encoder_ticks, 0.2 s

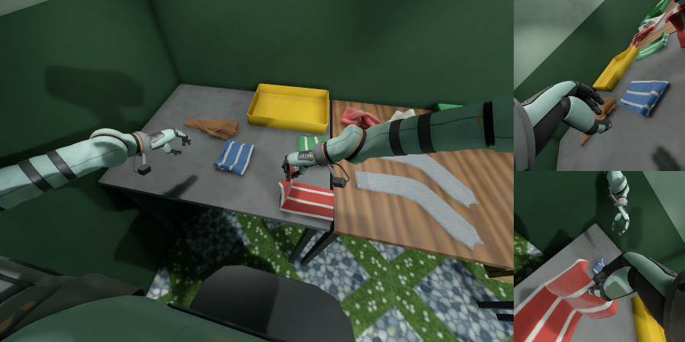R joints 103 40 -118 97 -6 15 87, 454 15 909, 1 17 -99, 5 98 17, 0, tips 12 29 105, 17 42 105, 4 42 107. L joints -1 81 -10 114 77 -22 10, 464 372 932, 34 -15 -93, -85 37 -37, 24, tips 9 -23 104, 18 -65 105, 4 -52 105. Torso joints 264. Base. Head 14 49. Camera 121 21 1381, 56 16 -81, 25 -97 -2
3225,2504,709,3148,1982,2222,3043,0,12,29,105,17,42,105,4,42,107,2033,2974,1935,3342,2925,1796,2158,24,9,-23,104,18,-65,105,4,-52,105,264,0,0,2048,2211,2601

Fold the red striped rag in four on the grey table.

3173,2569,739,3166,1958,2252,2987,0,17,65,85,16,20,92,5,26,97,2033,2974,1935,3341,2925,1796,2158,24,9,-22,104,18,-66,106,4,-53,105,264,0,0,2048,2210,2601
